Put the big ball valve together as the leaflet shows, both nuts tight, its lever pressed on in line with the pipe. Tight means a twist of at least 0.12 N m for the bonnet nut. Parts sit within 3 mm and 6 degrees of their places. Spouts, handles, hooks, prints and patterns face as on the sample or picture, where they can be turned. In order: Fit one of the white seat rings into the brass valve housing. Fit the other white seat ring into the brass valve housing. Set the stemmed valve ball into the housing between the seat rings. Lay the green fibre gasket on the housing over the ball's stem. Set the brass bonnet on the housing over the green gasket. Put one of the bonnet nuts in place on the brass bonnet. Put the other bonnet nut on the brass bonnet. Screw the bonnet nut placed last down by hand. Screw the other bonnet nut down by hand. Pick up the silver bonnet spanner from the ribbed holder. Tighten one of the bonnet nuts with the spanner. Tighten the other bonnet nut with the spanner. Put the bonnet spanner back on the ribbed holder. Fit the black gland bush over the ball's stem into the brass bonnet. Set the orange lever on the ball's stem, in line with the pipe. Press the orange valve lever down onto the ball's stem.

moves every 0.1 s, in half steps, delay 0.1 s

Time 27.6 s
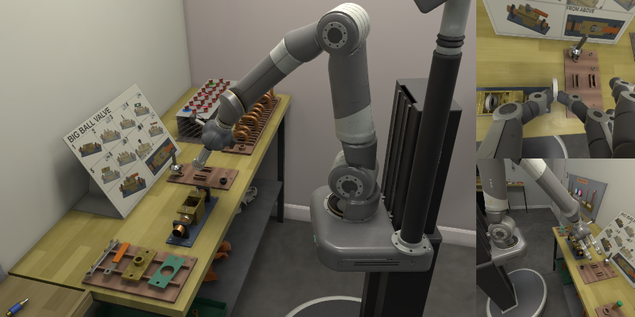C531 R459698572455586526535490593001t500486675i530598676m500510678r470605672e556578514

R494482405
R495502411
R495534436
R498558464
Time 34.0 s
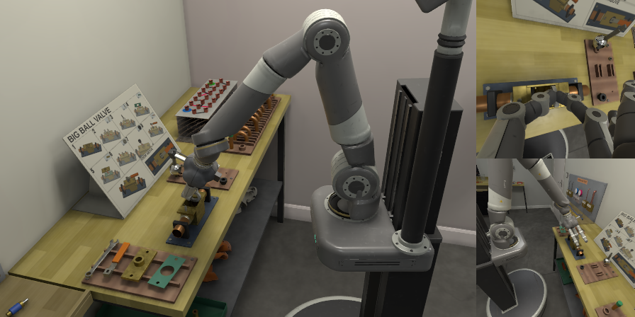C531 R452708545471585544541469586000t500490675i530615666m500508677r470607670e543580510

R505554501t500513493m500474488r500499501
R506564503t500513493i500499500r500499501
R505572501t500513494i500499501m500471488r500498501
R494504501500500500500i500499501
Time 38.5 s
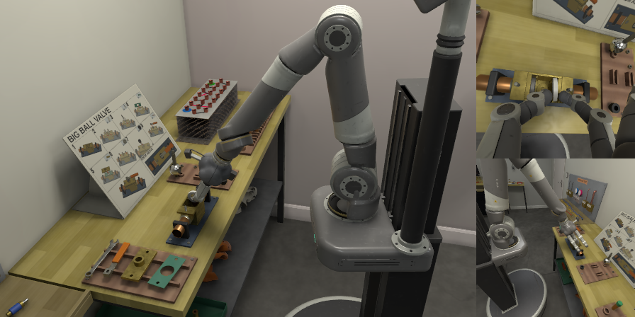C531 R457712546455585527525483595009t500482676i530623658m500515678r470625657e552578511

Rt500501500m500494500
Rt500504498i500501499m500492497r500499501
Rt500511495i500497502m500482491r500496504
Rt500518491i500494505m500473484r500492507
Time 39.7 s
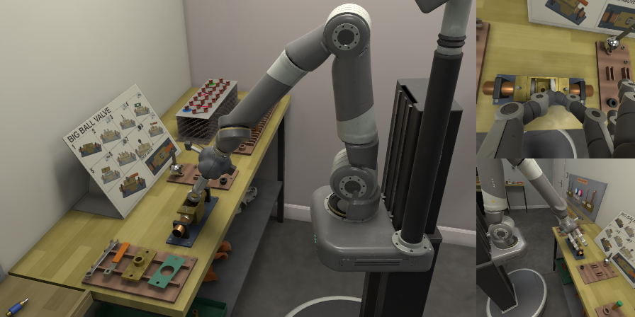C531 R457706547456586526533489594000t500489674i530608670m500505676r470606671e556578511

Ri500494503r500496502
Ri500495503r500494503
Rm500477487
R502500499t500509496i500506497m500486492r500505497
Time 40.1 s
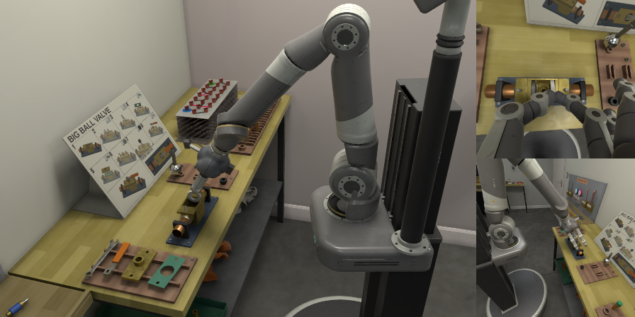C531 R457706547456586525535490593000t500489674i530602673m500506676r470599674e556578511

Rt500498500i500514491m500502499r500517490
Rt500490501i500521484m500512502r500523485
Rt500490501i500517487m500512502r500520485
hold
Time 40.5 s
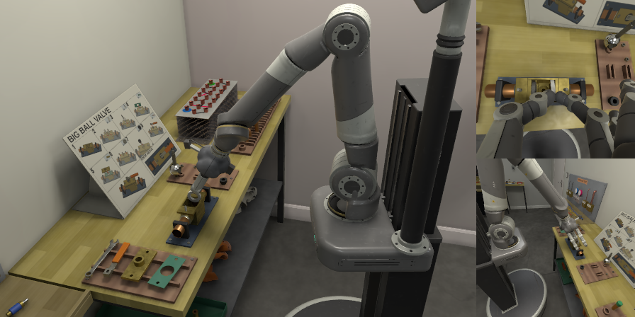C531 R457706547456586525535490593000t500486675i530614666m500510676r470613666e556578511

hold
hold
Rt500500501
R500506500503496501500t500501501m500499500
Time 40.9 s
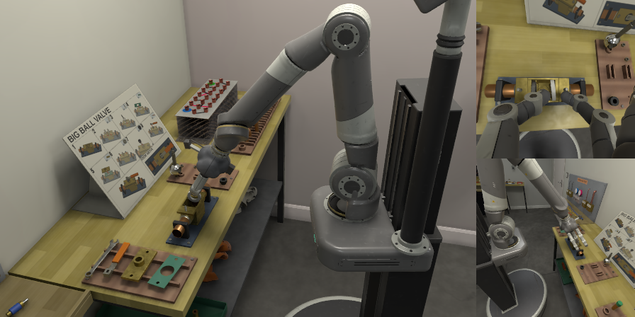C531 R457706547456586525535490593017t500479675i530625657m500519678r470624657e556578511

R501514502503494501500t500501500
R501520502504492500500
R500522500506490499500
R502520499506490499500
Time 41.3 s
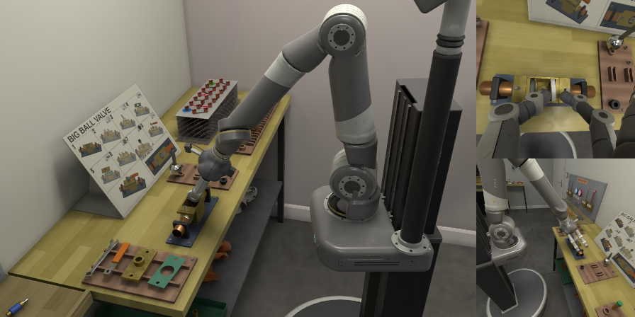C531 R457710547455586526530487595015t500480676i530625657m500518678r470624657e554578511

R500514500504492500500
R500506500
hold
hold
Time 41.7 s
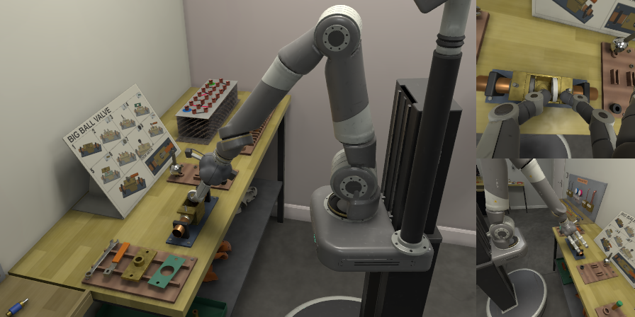C531 R457712547454585526526485596015t500480676i530625657m500518678r470624657e551579512

R500500500t500504500m500495500
hold
Rt500504500m500495500
Rt500504500m500495500
Rt500504500m500495500
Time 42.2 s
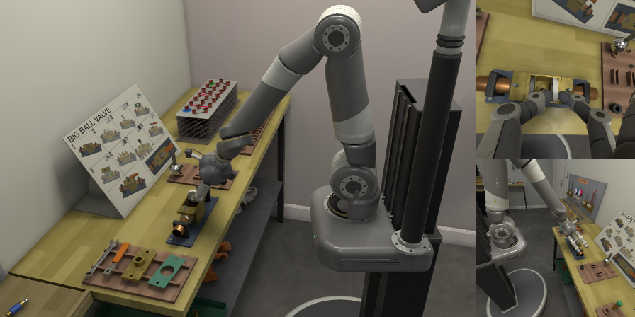C531 R457712547454585526526485596007t500483676i530625657m500513678r470624657e551579512

Rt500501500m500499500
Rt500509496i500498502m500485493r500498502
Rt500518492i500494505m500472485r500495504
Rt500523488i500491507m500465479r500493506
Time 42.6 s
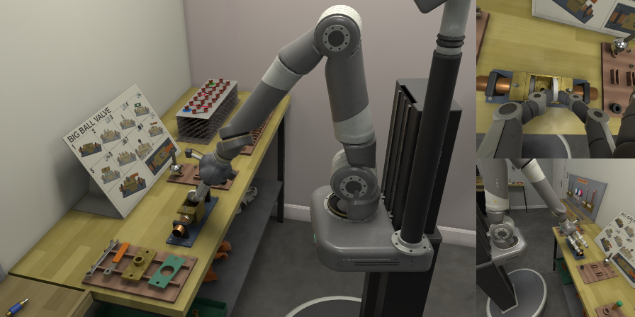C531 R457712547454585526526485596002t500485676i530624658m500510678r470624658e551579512

R502494499i500492506r500492506
R500488500500502500500t500523488i500492506m500465479r500492506
R500482500497506502500i500492505r500492506
R500478500494510501500i500492505r500492505
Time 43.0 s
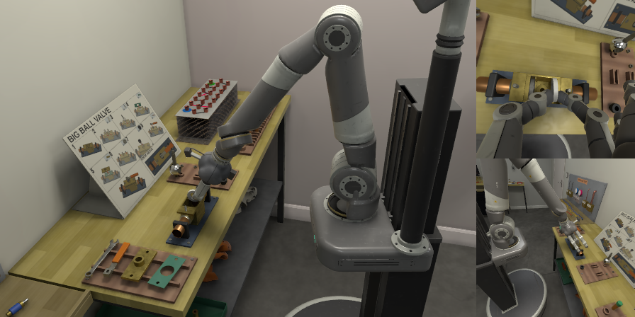C531 R457711547455585526527485595001t500486675i530613666m500510678r470614665e552578512

R501478502492512502500i500492505r500492505
R500488500492512502500t500522489i500492505r500492505
Ri500492505r500492504
Ri500493504r500492504
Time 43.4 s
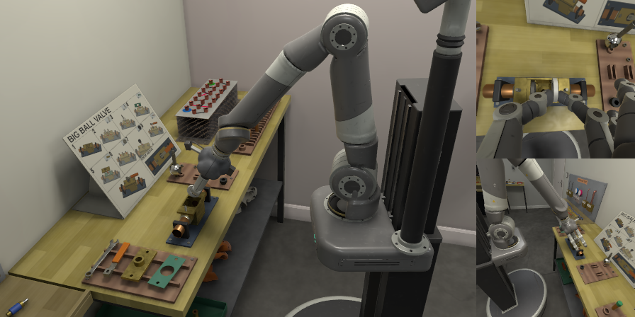C531 R457708547455586525535491593000t500486675i530603673m500510678r470604671e555578511

Rr500493504
hold
Rr500496502
R499498498500504500500
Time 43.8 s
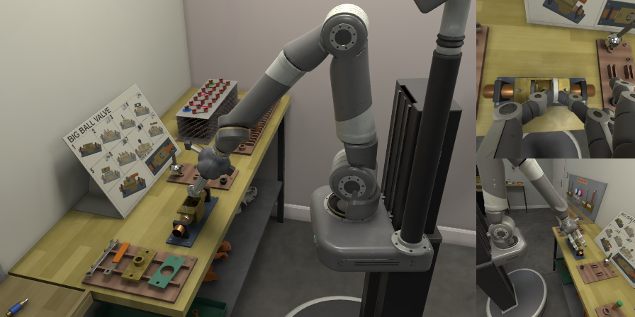C531 R457708547455586525535491593000t500486675i530598676m500510678r470597675e555578511

R498500497
R499506498500502500500
R500510500
R499508503
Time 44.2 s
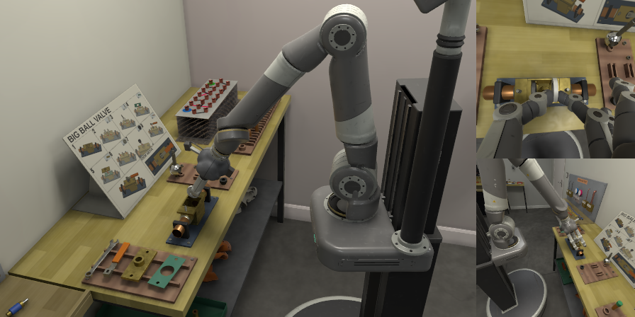C531 R457708547456586526537491593000t500486675i530597676m500510678r470594676e554578511

R500506504
R502504503
R501506502
R501506502
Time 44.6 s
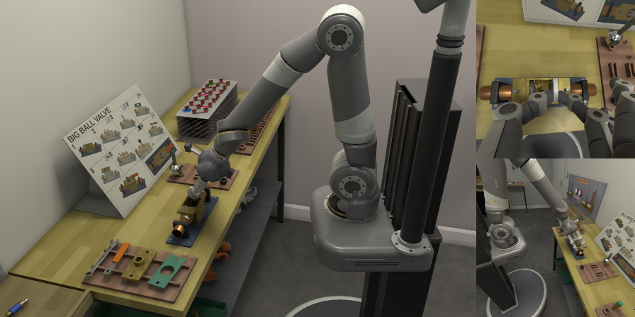C531 R457710547456586526537491593000t500486675i530597676m500510678r470594676e553578511

R500508500
R500508500
R500508500
R500506500
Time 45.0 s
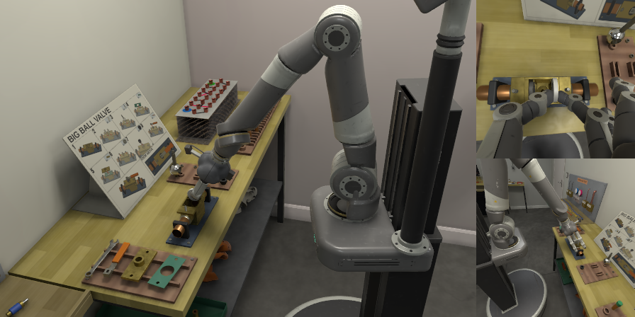C531 R457712547456586526537491593000t500486675i530597676m500510678r470594676e551579512

hold
hold
hold
R499498503503498498500
R499494503505496497500
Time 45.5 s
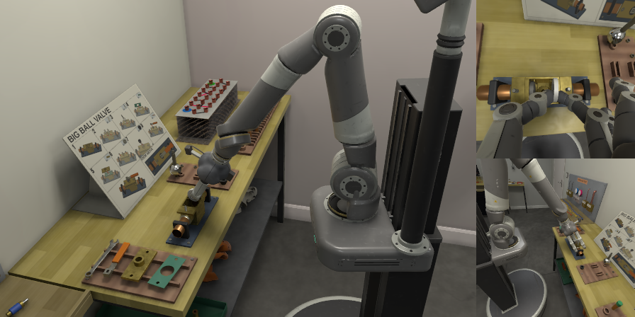C531 R457712547456586526537491593000t500486675i530597676m500510678r470594676e551579512

R499494503503496498500
R499494503502496499500
R501498502500498500500
hold
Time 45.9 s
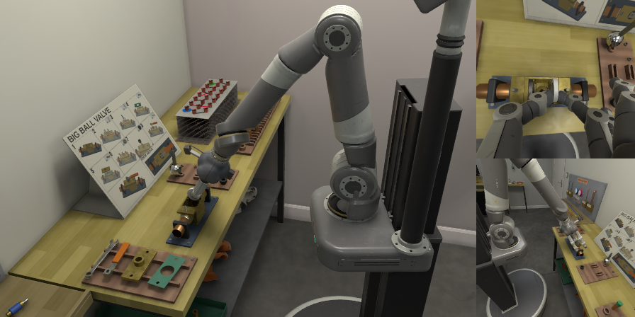C531 R457711547456586527534488593000t500486675i530597676m500510678r470594676e552578512

R501504502
R500506500
R500508500500502500500
R500508500
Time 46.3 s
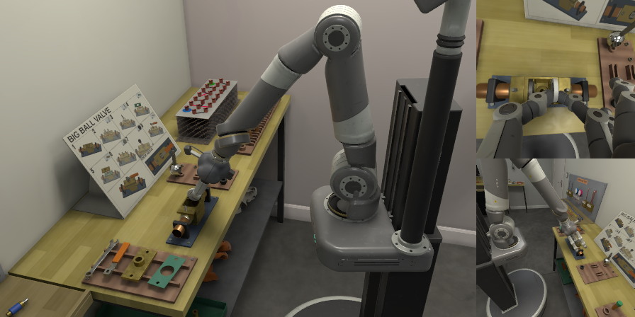C531 R457711547456586526534489593000t500486675i530597676m500510678r470594676e551579512

hold
hold
hold
R499504503t500511495m500481491
R499502503t500499500m500499500
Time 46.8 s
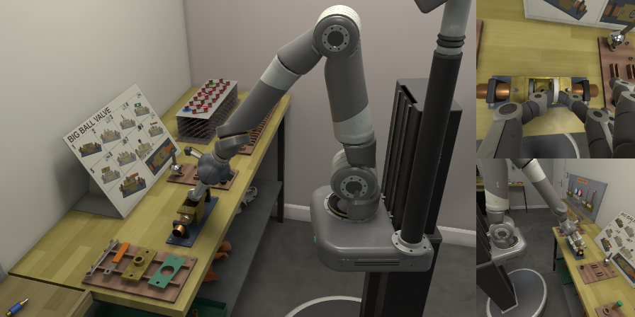C531 R457712547456586527534489593000t500486675i530597676m500510678r470594676e551579512

Rt500499500m500501500
R499500503t500498500m500502500
R501496502t500497500m500503500
R500490500
